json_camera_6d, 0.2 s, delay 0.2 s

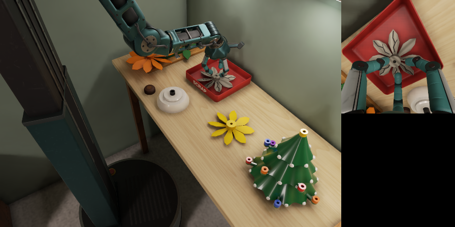R 199 -182 1155, 14 63 76, -49 71 -50, 40, tips 0 -32 152, 24 14 151, -23 13 151. Base. Camera 805, -6 -68 -73
{"arm": {"position": [0.199, -0.182, 1.155], "rotation": [0.859, 0.309, -0.408, -0.493, 0.712, -0.500], "gripper": 0.040, "thumb": [0.000, -0.032, 0.152], "index": [0.024, 0.014, 0.151], "middle": [-0.023, 0.013, 0.151]}, "base": [0.000, 0.000, 0.000]}

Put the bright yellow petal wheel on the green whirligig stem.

{"arm": {"position": [0.203, -0.155, 1.107], "rotation": [0.824, 0.222, -0.522, -0.427, 0.849, -0.313], "gripper": 0.052, "thumb": [0.000, -0.035, 0.153], "index": [0.030, 0.017, 0.153], "middle": [-0.030, 0.017, 0.153]}, "base": [0.000, 0.000, 0.000]}
